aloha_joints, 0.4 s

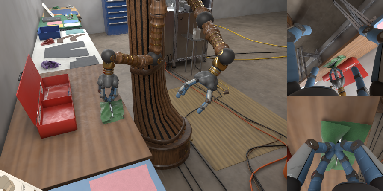R joints 65 -10 43 122 4 -107 -108, -94 -616 910, -9 -9 -99, 100 4 -9, 4, tips 0 -13 175, 12 0 174, 1 10 174, -10 -3 174. L joints -49 60 -34 26 65 -75 -170, 406 -547 990, -44 -39 -81, 69 -72 -2, 160, tips 0 89 179, 90 0 179, 0 -90 179, -90 0 179. Torso joints 530. Base. Camera 643 -1505 1599, -41 76 -51, 89 46 -3
[-0.856, 1.045, -0.589, 0.455, 1.136, -1.301, -2.963, 0.82, 0.000, 0.089, 0.179, 0.090, 0.000, 0.179, 0.000, -0.090, 0.179, -0.090, 0.000, 0.179, 1.135, -0.181, 0.754, 2.125, 0.073, -1.876, -1.889, 0.02, 0.000, -0.013, 0.175, 0.012, 0.000, 0.174, 0.001, 0.010, 0.174, -0.010, -0.003, 0.174, 0.530, 0.000, 0.000, 0.000]

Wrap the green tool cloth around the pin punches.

[-0.856, 1.046, -0.589, 0.454, 1.136, -1.300, -2.964, 0.82, 0.000, 0.090, 0.179, 0.090, 0.000, 0.178, 0.000, -0.089, 0.178, -0.090, 0.000, 0.178, 1.133, -0.230, 0.720, 2.153, 0.090, -1.840, -1.839, 0.00, 0.000, -0.005, 0.170, -0.002, 0.000, 0.166, 0.000, -0.004, 0.166, 0.003, 0.000, 0.166, 0.530, 0.000, 0.000, 0.000]
